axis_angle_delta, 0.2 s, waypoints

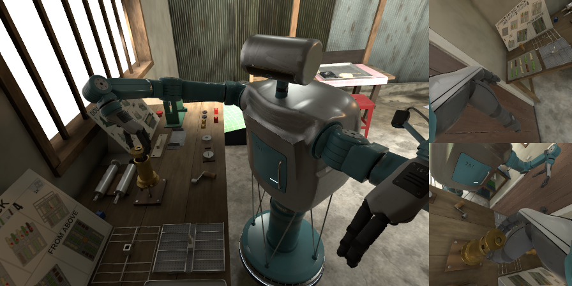R 581 -160 210, 2 1 -100, -49 87 0, 52, tips 14 13 124, 21 80 126, 5 80 125. L 328 440 306, 0 0 -100, -100 0 0, 96, tips 15 12 123, 21 -106 124, 4 -106 125. Base. Camera 631 523 642, -36 -74 -56, -88 47 -6

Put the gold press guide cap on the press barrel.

right position: -0.1 0.0 -0.8; rotation: 0.95 0.31 0.00 0.5; gripper: 3.8; thumb: 0.1 1.7 -0.2; index: -0.1 -1.1 -0.1; middle: 0.0 -0.5 -0.1
left position: 0.0 0.0 0.0
base: 0.0 0.0 0.0
